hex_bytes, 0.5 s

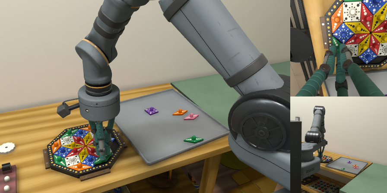R -105 492 543, -1 100 0, -90 -1 44, 11. Base. Camera 535, 1 49 87, 100 -3 0

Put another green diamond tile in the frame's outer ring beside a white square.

8047FE86E81A80F800EFD800800800
